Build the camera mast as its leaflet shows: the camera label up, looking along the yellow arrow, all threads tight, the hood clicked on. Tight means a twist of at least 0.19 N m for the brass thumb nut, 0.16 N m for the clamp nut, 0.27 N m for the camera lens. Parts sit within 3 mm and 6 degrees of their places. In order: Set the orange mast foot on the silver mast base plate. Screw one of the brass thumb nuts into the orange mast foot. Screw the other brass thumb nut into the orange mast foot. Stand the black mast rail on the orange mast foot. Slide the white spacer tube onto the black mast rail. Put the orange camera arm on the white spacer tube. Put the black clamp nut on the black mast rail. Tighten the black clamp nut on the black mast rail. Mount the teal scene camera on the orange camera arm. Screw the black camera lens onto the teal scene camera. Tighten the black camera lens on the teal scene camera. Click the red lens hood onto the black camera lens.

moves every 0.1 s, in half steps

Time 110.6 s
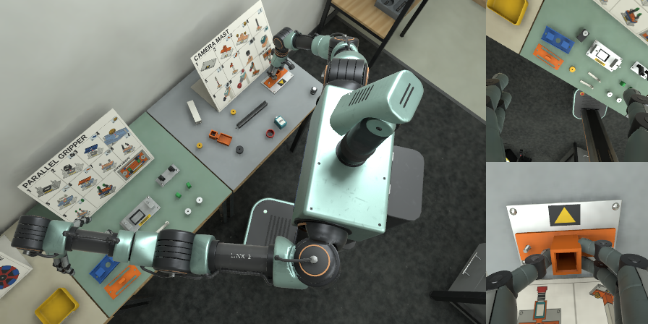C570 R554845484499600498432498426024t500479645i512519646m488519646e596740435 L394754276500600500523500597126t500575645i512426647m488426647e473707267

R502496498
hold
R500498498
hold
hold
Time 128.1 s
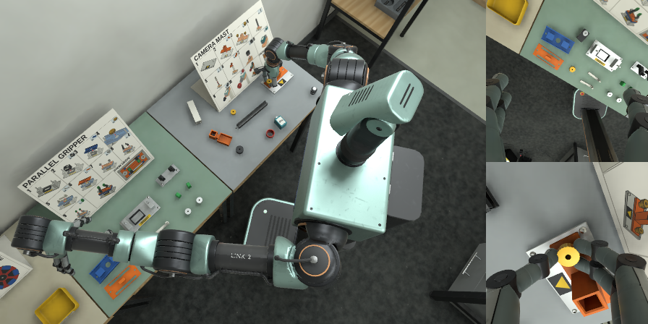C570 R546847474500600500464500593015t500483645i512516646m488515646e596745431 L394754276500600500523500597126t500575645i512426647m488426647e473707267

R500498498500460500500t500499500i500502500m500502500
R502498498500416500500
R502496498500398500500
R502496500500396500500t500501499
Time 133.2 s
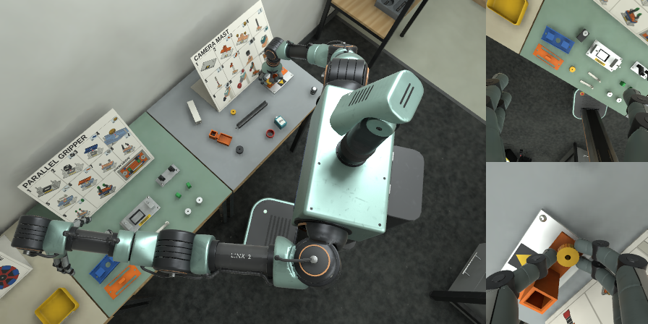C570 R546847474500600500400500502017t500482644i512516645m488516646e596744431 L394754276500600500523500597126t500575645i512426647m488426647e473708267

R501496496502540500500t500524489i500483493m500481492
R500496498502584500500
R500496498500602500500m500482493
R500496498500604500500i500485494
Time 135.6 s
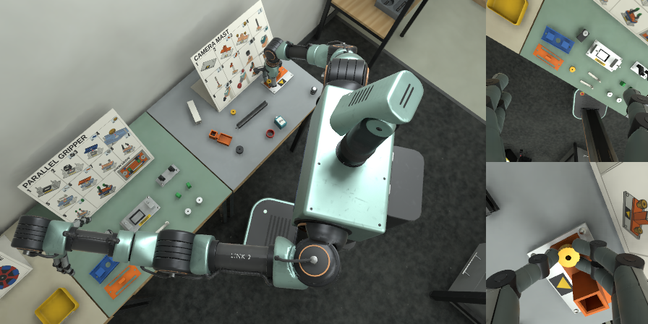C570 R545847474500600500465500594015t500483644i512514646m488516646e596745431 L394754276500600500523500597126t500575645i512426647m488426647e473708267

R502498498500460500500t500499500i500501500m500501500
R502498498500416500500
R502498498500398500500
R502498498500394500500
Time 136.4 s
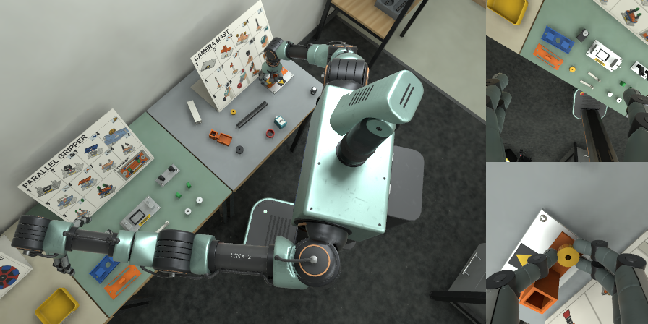C570 R546847474500600500400500502016t500482644i512515646m488516646e596745431 L394754276500600500523500597126t500575645i512426647m488426647e473708267

R500496498500542500500t500526486i500480491m500479491
R500496498500584502500t500525488
R501496496500602502500t500524488i500482492m500481492
R499496496502606500500t500523489i500482493m500482493
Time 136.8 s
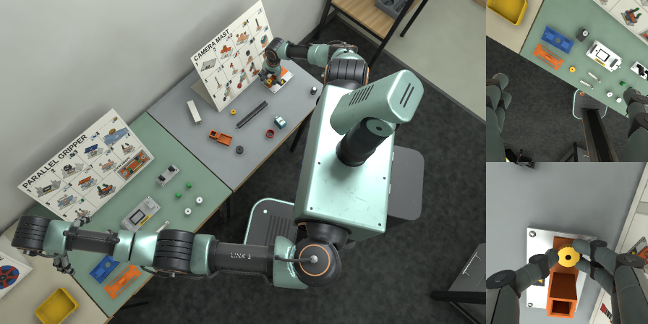C570 R546847474500600500420500560014t500483644i512514645m488515645e596744431 L394754276500600500523500597126t500575645i512426647m488426647e473708267

R499496496500604500500t500522490i500483493m500483493
R501496496500598500500t500517493i500487495m500487495
R500496498500560500500t500506498i500495498m500495498
R500496498500516500500t500499500i500501500m500501500
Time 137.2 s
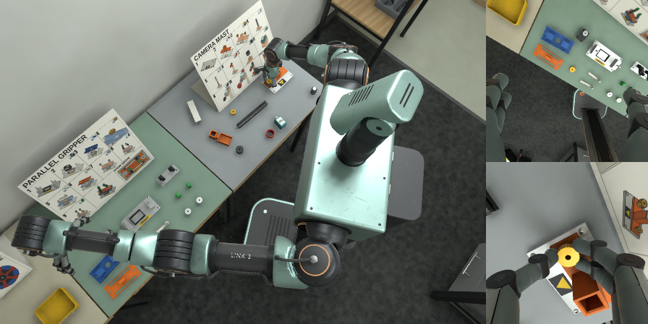C570 R545847474500600500465500594016t500482645i512514646m488516646e596745431 L394754276500600500523500597126t500575645i512426647m488426647e473707267

R503496496500460500500t500499500i500502500m500501500
R503498496500416500500
R502498498500398500500
R502498498500396500500
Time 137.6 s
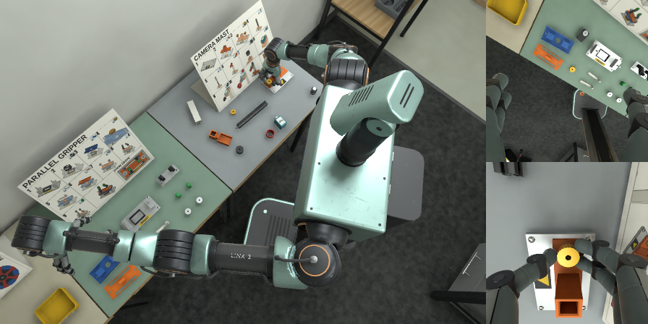C570 R546847474500600500417500556019t500481645i512517646m488517646e596745431 L394754276500600500523500597126t500575645i512426647m488426647e473707267

R502498500500394500500i500499499
R502498500500402500500t500498501i500499501m500501501
R500496498500436500500t500509497i500494498m500493498
R500496498500484500500t500520492i500486495m500485494
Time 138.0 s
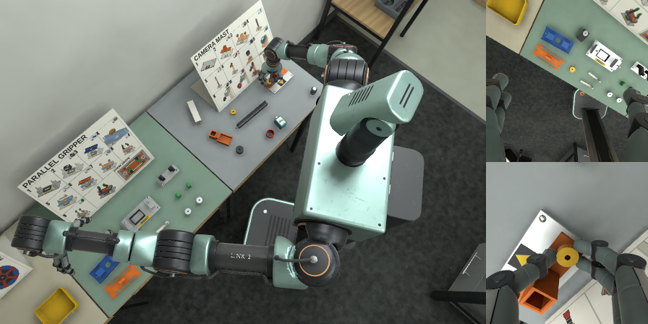C570 R546847474500600500400500502017t500481645i512515646m488516646e596745431 L394754276500600500523500597126t500575645i512426647m488426647e473708267

R500498498502540500500t500524489i500483493m500482493
R501496496502584500500t500517493i500488496m500487495
R500496498500604500500t500518492m500486495
R500496498500604500500t500519491i500488495m500484494
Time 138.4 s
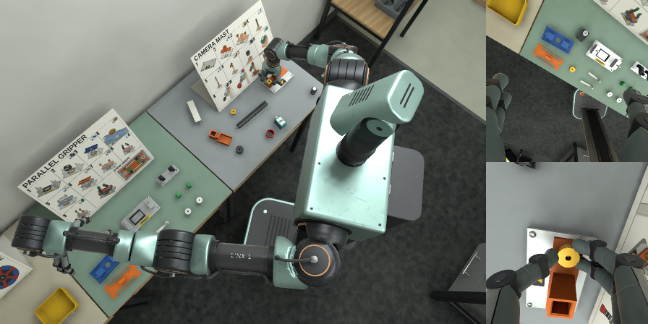C570 R546847474500600500420500560014t500483644i512514645m488516646e596745431 L394754276500600500523500597126t500575645i512426647m488426647e473707267

R500496498500606500500t500515493i500490496m500487495
R500496498500598500500t500512495i500492497m500490496
R500496498500564500500t500504499i500497499m500497499
R502496498502516500500t500499500i500501500m500501500
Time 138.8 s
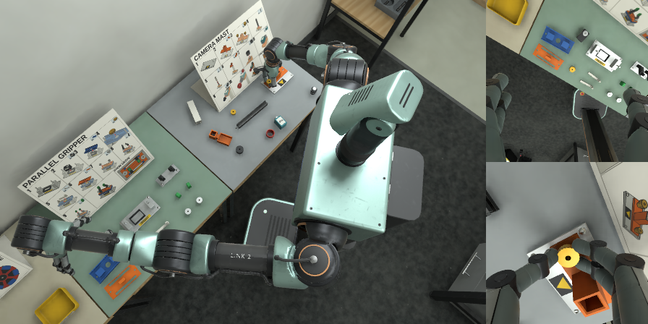C570 R545847474500600500465500594016t500482645i512514645m488516646e596745431 L394754276500600500523500597126t500575645i512426647m488426647e473708267

R503496496502460500500t500498500i500502500m500502500
R503498496500416500500
R502498498500400500500
R502498498500396500500
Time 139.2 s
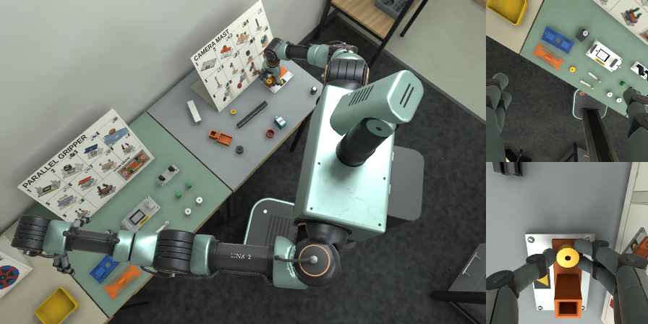C570 R545847474500600500417500556020t500480645i512516646m488518646e596745431 L394754276500600500523500597126t500575645i512426647m488426647e473708267

R502498498500396500500
R502496500500400500500t500499500i500499501m500497500
R502496500500438500500t500509497i500495499m500494498
R502498498500478500500t500520492i500487495m500486495
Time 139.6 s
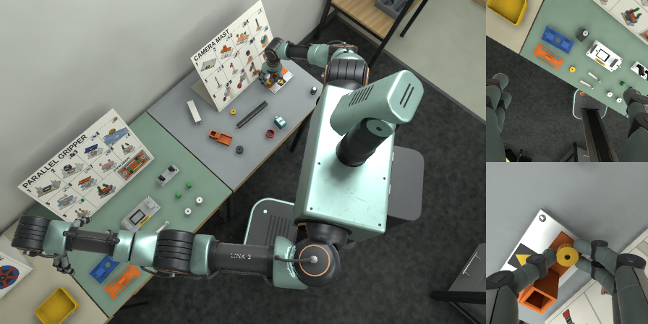C570 R546847474500600500400500502017t500481644i512515646m488516646e596744431 L394754276500600500523500597126t500575645i512426647m488426647e473708267

R502498498500496500500t500528486i500480491m500480491
Rt500525487
Ri500480491m500481492
Rt500523489
R499496496500508500500i500480492m500482493
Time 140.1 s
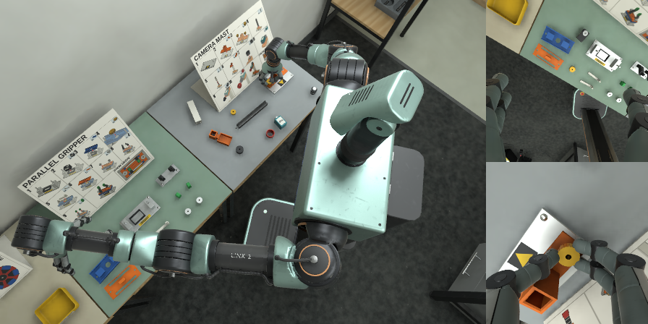C570 R546847474500600500400500501014t500484644i512515645m488514645e596744431 L394754276500600500523500597126t500575645i512426647m488426647e473707267

R499496496500544500500t500521491i500482493m500484494
R499496496500584500500t500517493i500486494m500488495
R499498496500602500500t500519492i500485494m500487495
R499498496500604500500t500520490i500484493m500486494
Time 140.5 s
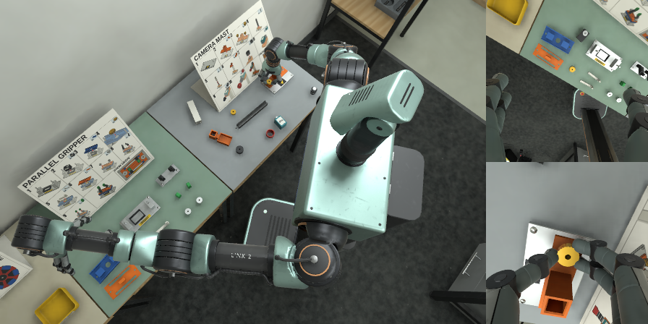C570 R546847474500600500414500551014t500483644i512514645m488514645e596745431 L394754276500600500523500597126t500575645i512426647m488426647e473707267

R499498496500608500500
R499498496500600500500t500515494i500488496m500489496
R499496496502560500500t500505499i500496499m500496499
R501496496502516500500t500499500i500501500m500501500
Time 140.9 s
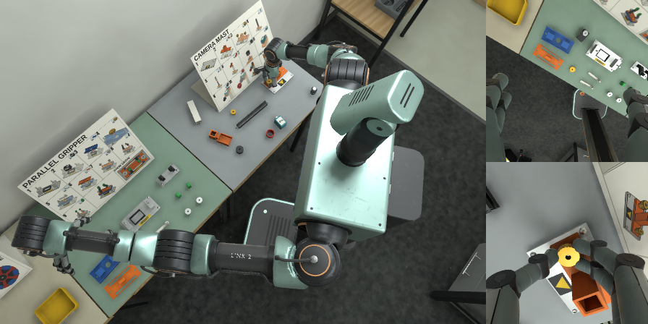C570 R545847474500600500464500593015t500483644i512515646m488515646e596745431 L394754276500600500523500597126t500575645i512426647m488426647e473707267

R500498498500460500500t500498500i500502500m500501500
R502498498500416500500
R502498498500396500500
R502498498500394500500
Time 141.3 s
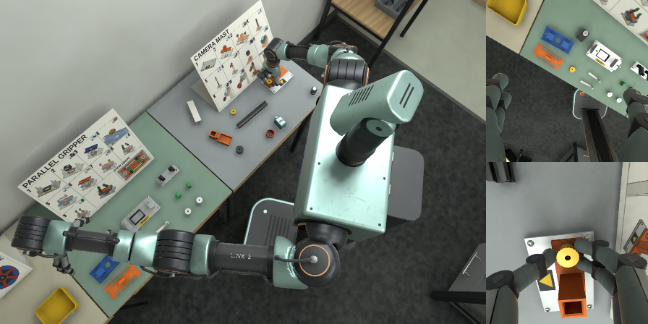C570 R545847474500600500423500564020t500480645i512516646m488517646e596745431 L394754276500600500523500597126t500575645i512426647m488426647e473707267

R502498498500394500500
R504496499500402500500t500499501i500501501m500501501
R502496498500438500500t500509497i500493498m500493498
R500498498500486500500t500520491i500485494m500485494
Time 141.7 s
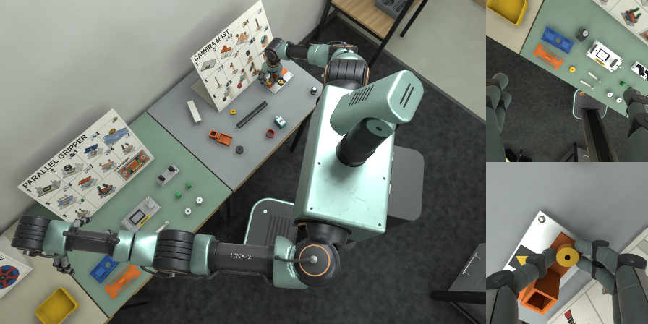C570 R546847474500600500400500503019t500480645i512516646m488517646e596744431 L394754276500600500523500597126t500575645i512426647m488426647e473708267

R500498498500540500500t500524489i500482492m500481492
R500496498500584500500t500521490i500485494m500483493
R501496496500602500500t500521491
R501496496500606500500t500521490i500484494m500483493
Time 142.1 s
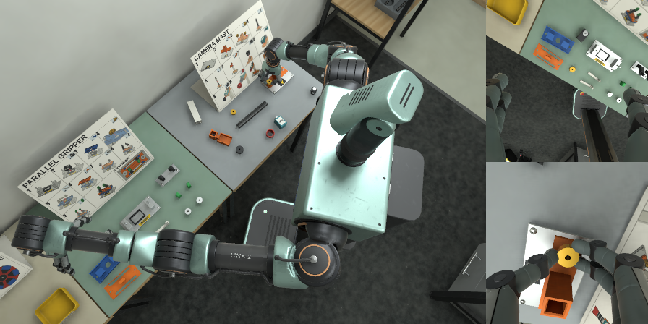C570 R545848474500600500414500551014t500483644i512514645m488515646e596745431 L394754276500600500523500597126t500575645i512426647m488426647e473708267

R501496496500608500500t500524489i500483493m500481492
R501496496500600500500t500518492i500487494m500485494
R501496496500560500500t500506498i500495498m500495498
R501496496500516500500t500499500i500501500m500501500
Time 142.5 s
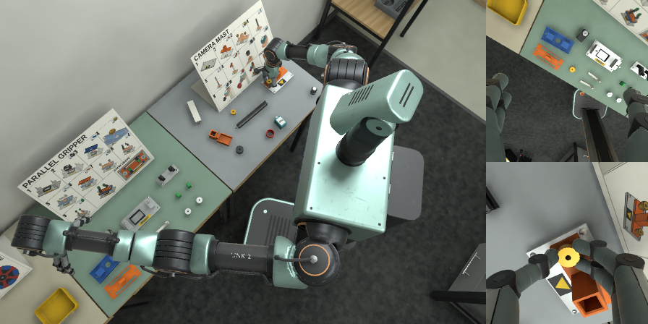C570 R545847474500600500464500593015t500483644i512514645m488516646e596745431 L394754276500600500523500597126t500575645i512426647m488426647e473708267

R502496498500460500500t500498500i500501500m500501500
R502498498500416500500
R502498498500398500500
R502498498500396500500
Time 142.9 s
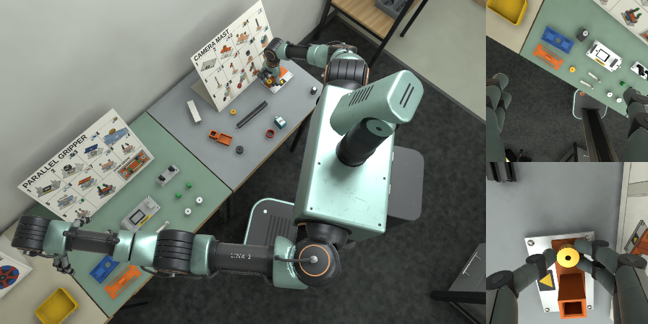C570 R545848474500600500423500564019t500480644i512516646m488517646e596745431 L394754276500600500523500597126t500575645i512426647m488426647e473708267

R502496498500396500500
R502496498500400500500t500498501i500501501m500501501
R502498498500438500500t500508498i500494498m500493498
R502498498502484500500t500519492i500486494m500485494
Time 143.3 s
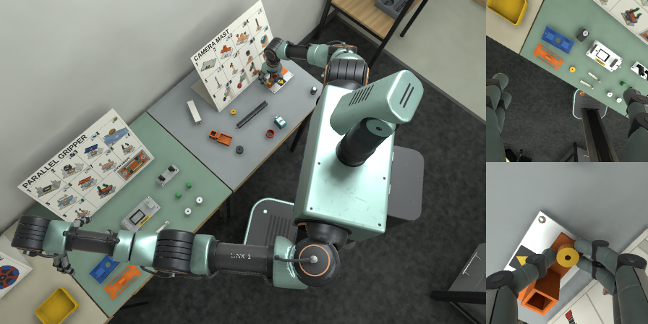C570 R546847474500600500400500503019t500481645i512516646m488517646e596745431 L394754276500600500523500597126t500575645i512426647m488426647e473708267

R500498498502540500500t500527487i500479491m500478491
R500496498500584500500m500480491
R500496498500602502500
R500496498500604502500t500524488m500481492
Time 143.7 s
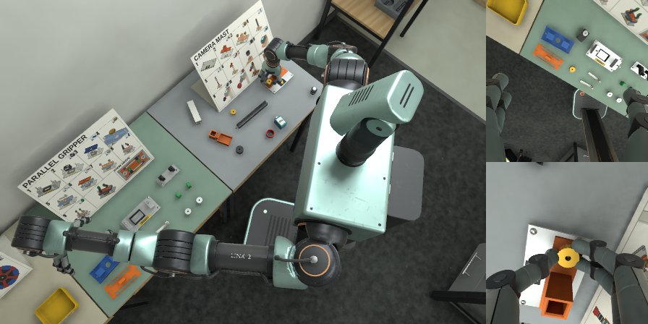C570 R545848474500600500414500551014t500483644i512513645m488515645e596745431 L394754276500600500523500597126t500575645i512426647m488426647e473708267

R500496498500606500500t500523489i500483493
R500496498500600500500t500517492i500487495m500486495
R501496496500560500500t500506498i500495499m500495499
R503496496500516500500t500499500i500501500m500501500
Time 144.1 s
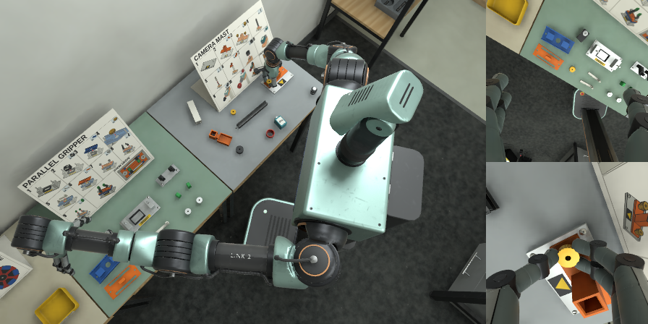C570 R545848474500600500464500593015t500483644i512514646m488516646e596745431 L394754276500600500523500597126t500575645i512426647m488426647e473708267

R502496498500460500500t500498500
R502498498500416500500i500500499
R502498498500400500500
R502498498500394500500
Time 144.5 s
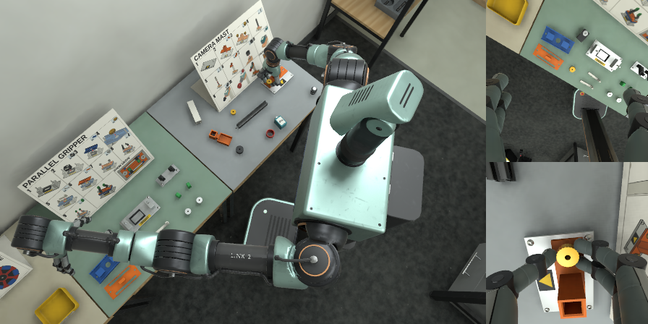C570 R545848474500600500423500564019t500480644i512516646m488517646e596745431 L394754276500600500523500597126t500575645i512426647m488426647e473708267

R502496498500396500500t500502500
R502496498500402500500t500498501i500502501m500502501
R500498498500438500500t500508498i500494499m500493498
R500498498500486500500t500519492i500486495m500485494
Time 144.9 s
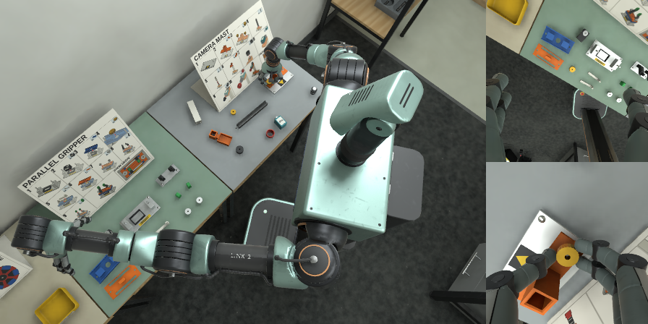C570 R546848474500600500400500503019t500480645i512516646m488517646e596745431 L394754276500600500523500597126t500575645i512426647m488426647e473708267

R501498496502540500500t500527487i500479491m500478491
R501496496502584500500m500481491
R500496498500602500500i500482492m500480492
R500496498500604500500t500523489i500484493m500481492
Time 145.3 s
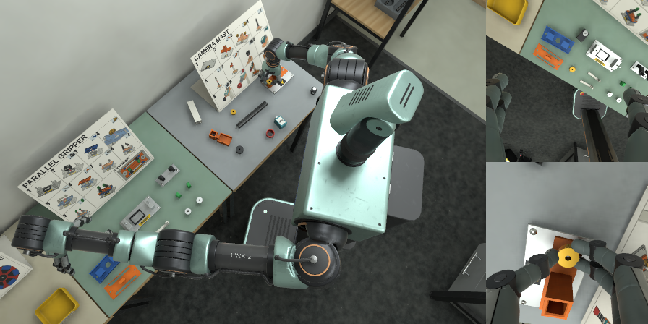C570 R545848474500600500414500552014t500483644i512513645m488515645e596745431 L394754276500600500523500597126t500575645i512426647m488426647e473708267

R500496498500604500500t500522490m500482493
R500496498500600502500t500516493i500488496m500486495
R501496496502564500500t500506498i500496499m500495499
R503496496502518500500t500499500i500501500m500501500
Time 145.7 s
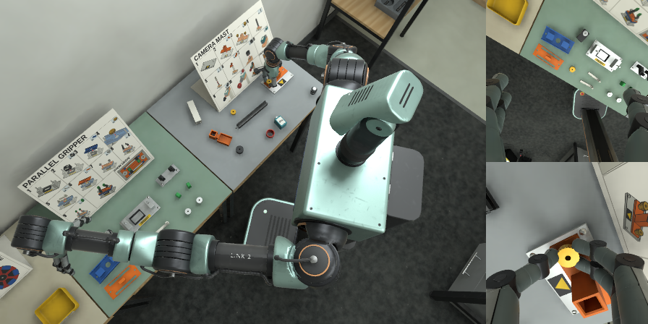C570 R545848474500600500464500593015t500483644i512514646m488515646e596745431 L394754276500600500523500597126t500575645i512426647m488426647e473708267

R503498496500460500500t500498500i500501500m500501500
R502498498498416500500i500500499
R502498498500396500500
R502496498500394500500m500500499
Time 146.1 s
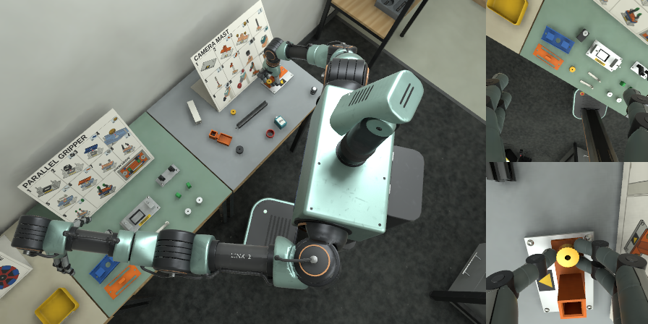C570 R545848474500600500423500563019t500480645i512516646m488517646e596745431 L394754276500600500523500597126t500575645i512426647m488426647e473708267

R502496498500396500500
R502498498500402500500t500502499i500499500m500497499
R502498498500440500500t500514495i500491497m500489497
R500498498500484500500t500523489i500483493m500482493
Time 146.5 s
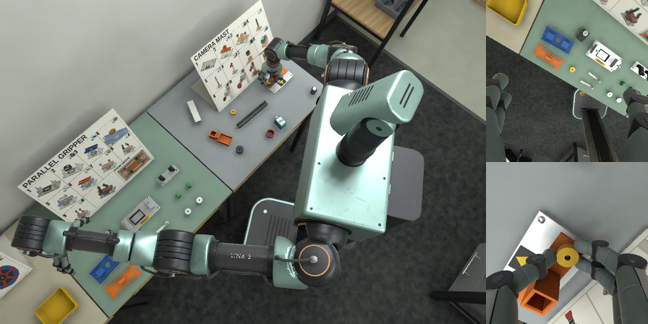C570 R546848474500600500400500503017t500482644i512515645m488515645e596745431 L394754276500600500523500597126t500575645i512426647m488426647e473708267

R500496498500540500500t500523489i500482492m500482493
R500496498500584500500t500517493i500487495m500486495
R500496498502600500500
R501496496502604500500t500518492i500487495m500485494
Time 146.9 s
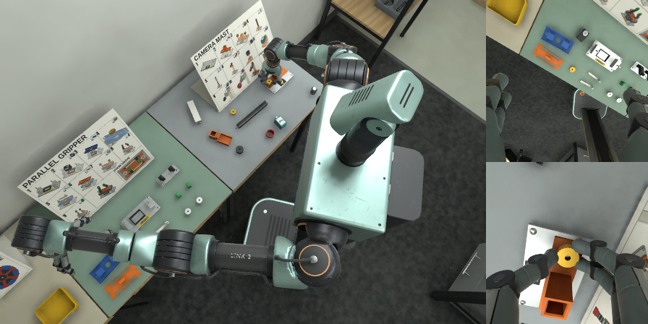C570 R545848474500600500414500551014t500483644i512514645m488515645e596745431 L394754276500600500523500597126t500575645i512426647m488426647e473708267

R501496496500606500500t500521490i500484493m500483493
R500496498500600500500t500517493i500487495m500486495
R501496496500564500500t500506498i500496499m500495499
R503496496500514500500t500499500i500501500m500501500
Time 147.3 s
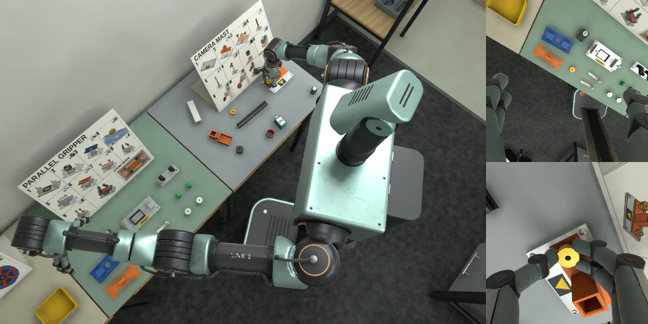C570 R545848474500600500464500593015t500483644i512514645m488515646e596745431 L394754276500600500523500597126t500575645i512426647m488426647e473708267

R503498496500460500500t500499500
R502498498500416500500
R502498498500398500500
R502496498500396500500
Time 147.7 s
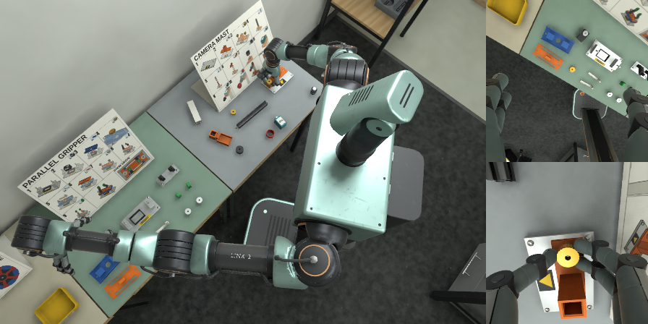C570 R545848474500600500423500564018t500481644i512516645m488517646e596745431 L394754276500600500523500597126t500575645i512426647m488426647e473708267

R502496498500394500500
R502498498500402500500t500502500i500499500m500498500
R502498498500436500500t500511496i500492497m500491497
R500498498500476500500t500520492i500486495m500485494
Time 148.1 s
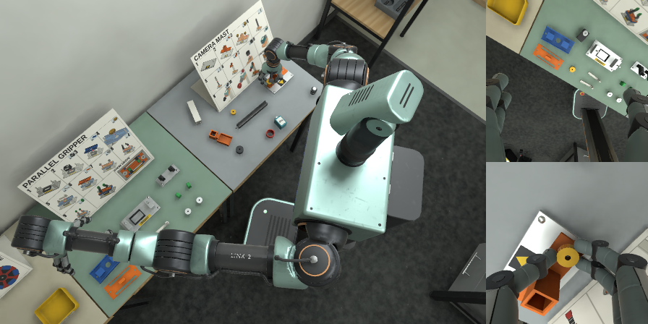C570 R546848474500600500400500503017t500481644i512515645m488516646e596745431 L394754276500600500523500597126t500575645i512426647m488426647e473708267

Rt500518492
hold
R500496498500500500500t500518493m500486495
Ri500488496m500485495
R500496498500506500500t500519491i500487495m500484494
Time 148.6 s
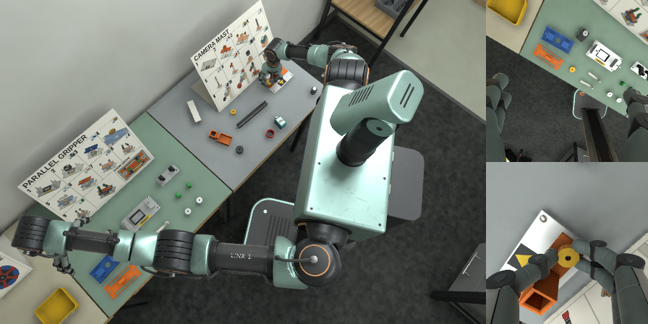C570 R546848474500600500400500501014t500483644i512514645m488515646e596745431 L394754276500600500523500597126t500575645i512426647m488426647e473707267

R500496498500544500500
R500498498500584500500
R500498498502604500500t500517492i500489495m500486494
R500498498502604500500
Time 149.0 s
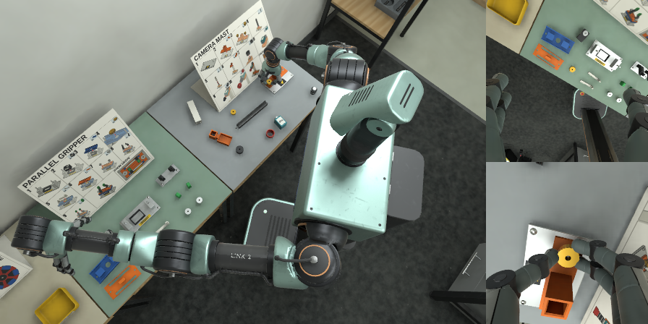C570 R546848474500600500414500552014t500483644i512513645m488515646e596745431 L394754276500600500523500597126t500575645i512426647m488426647e473707267

R500498498500604502500t500520491i500486495m500483493
R500498498500598502500t500515493i500490496m500487495
R502498498500564500500t500505498i500496499m500495499
R502498498500516500500t500499500i500501500m500501500
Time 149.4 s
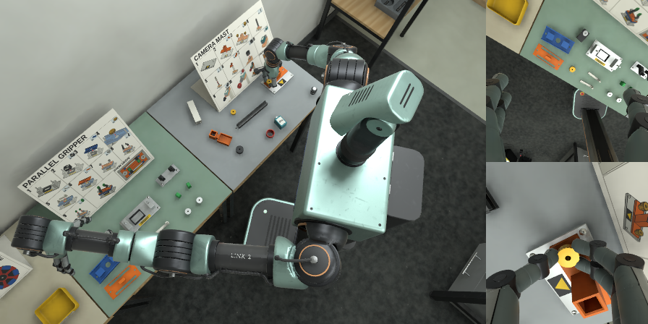C570 R545848474500600500464500593015t500482644i512514645m488515646e596745431 L394754276500600500523500597126t500575645i512426647m488426647e473707267

R502498498500460500500t500499500i500502500m500502500
R503498496500416500500
R502498498500400500500
R502498498500394500500
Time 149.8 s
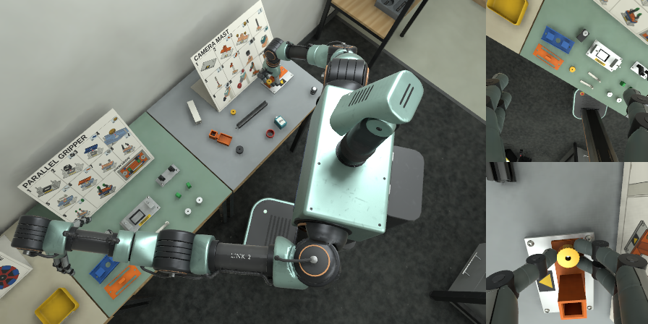C570 R545848474500600500423500564019t500481644i512516645m488518646e596745431 L394754276500600500523500597126t500575645i512426647m488426647e473708267

R502498498500396500500
R502496500500402500500t500498501i500502501m500501501
R502496500500438500500t500508498i500495499m500493498
R502498498502484500500t500519492i500486495m500485494
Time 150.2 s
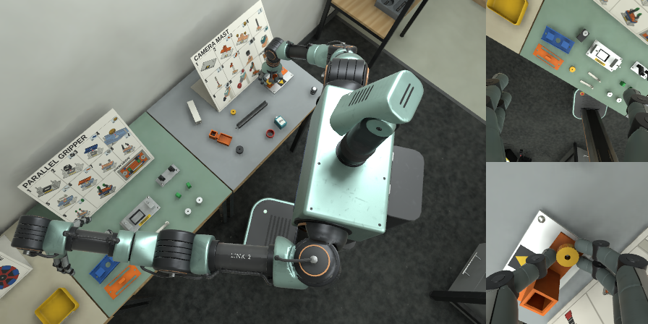C570 R546848474500600500400500503019t500481645i512517646m488517646e596745431 L394754276500600500523500597126t500575645i512426647m488426647e473708267

R501498496502540500500t500523489i500482493m500482492
R501496496500584500500t500517493i500487495m500488495
R500496498500602500500i500487495m500487495
R500496498500604500500t500518492m500486495
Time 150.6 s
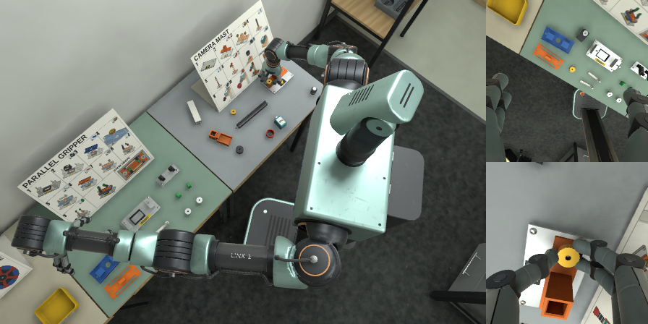C570 R546848474500600500414500551015t500483644i512514645m488515645e596745431 L394754276500600500523500597126t500575645i512426647m488426647e473708267

R500496498500606500500t500516493m500487495
R500496498500598500500t500513495i500490497m500490497
R500496498500564500500t500505499i500497499m500497499
R500496498500516500500t500499500i500501500m500501500
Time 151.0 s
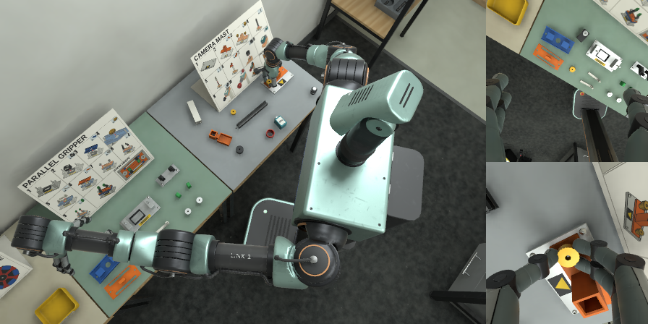C570 R545848474500600500464500593016t500482644i512515646m488515646e596745431 L394754276500600500523500597126t500575645i512426647m488426647e473708267

R503496496500460500500t500499500
R502498498500416500500
R502498498500398500500
R500498498500394500500
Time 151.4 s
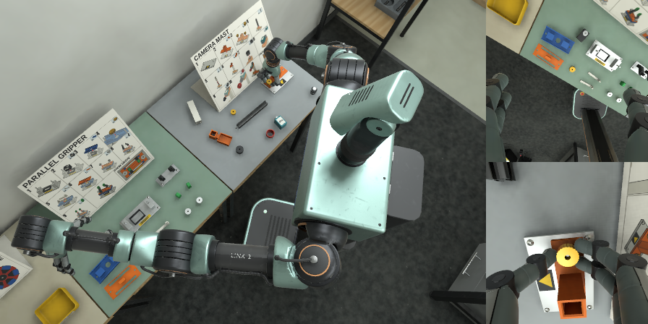C570 R545848474500600500423500564019t500481645i512516646m488517646e596745431 L394754276500600500523500597126t500575645i512426647m488426647e473708267

R502498498500394500500t500501499
R502496498500402500500t500502499
R502496498500438500500t500512496i500492498m500492498
R502498498500484500500t500521491i500484494m500484494
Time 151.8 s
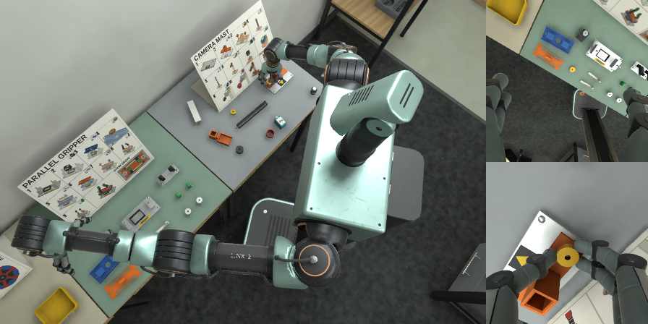C570 R546848474500600500400500503017t500482644i512516646m488516646e596745431 L394754276500600500523500597126t500575645i512426647m488426647e473708267

R500498498500540500500t500526487i500479491m500480491
R500498498500584502500i500481491
R500498498502600502500t500524488i500482492
R500496498502606500500t500523489i500483493m500481493
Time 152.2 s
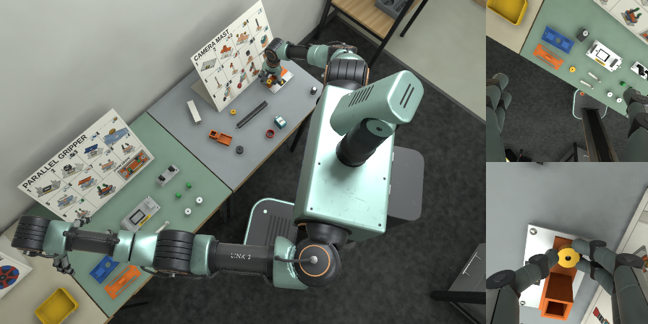C570 R546848474500600500414500551014t500483644i512513645m488515645e596745431 L394754276500600500523500597126t500575645i512426647m488426647e473707267

R500496498500606500500
R500496498500598500500t500518493i500487495m500486495
R500498498500562500500t500506498i500495498m500495498
R502498498500516500500t500499500i500501500m500501500
